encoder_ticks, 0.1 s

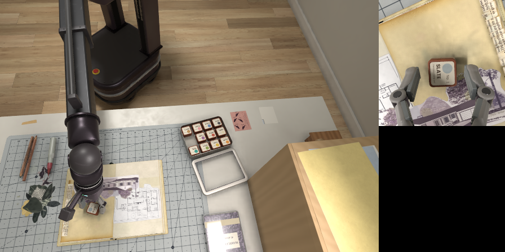R joints -53 276 276 -13 -67 -149, 746 866 797, 40 19 -90, 42 -91 -1, 48. Torso joints 472. Camera 686 1113 1518, -40 -24 -88, -62 78 6
1442,276,276,1899,1288,356,48,472

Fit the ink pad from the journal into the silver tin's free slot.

1442,276,276,1899,1288,356,8,472
